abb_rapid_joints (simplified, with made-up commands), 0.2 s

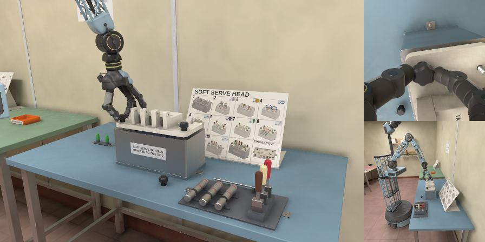R joints -25 36 -13 122 24 18 -16, 618 130 206, 11 2 -99, 99 12 11, 22, tips 0 -25 175, 30 95 177, 0 21 177, -30 95 176. Torso joints 607. Base. Camera 7 -876 486, 66 71 -26, 73 -68 -3
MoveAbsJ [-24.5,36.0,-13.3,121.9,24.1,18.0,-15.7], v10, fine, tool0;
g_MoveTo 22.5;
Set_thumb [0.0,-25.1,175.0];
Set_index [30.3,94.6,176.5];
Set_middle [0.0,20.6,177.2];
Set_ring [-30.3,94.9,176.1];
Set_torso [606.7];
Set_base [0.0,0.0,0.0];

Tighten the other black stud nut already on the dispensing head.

MoveAbsJ [-24.6,35.9,-13.5,122.0,24.1,17.7,-15.6], v10, fine, tool0;
g_MoveTo 8.5;
Set_thumb [0.0,-19.1,172.5];
Set_index [30.3,94.5,176.6];
Set_middle [0.0,10.1,173.2];
Set_ring [-30.3,94.2,176.3];
